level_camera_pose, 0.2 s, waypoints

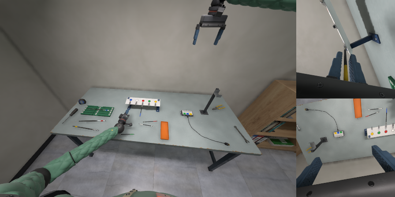R 328 139 639, 0 100 0, -100 0 4, 110. L -212 762 662, 17 5 98, -62 78 7, 16. Camera 881, 0 67 74, 100 0 0
R582535410500600500400500504110 L447690415517505598438578507016

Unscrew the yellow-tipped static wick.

L447691415517505598438578507016
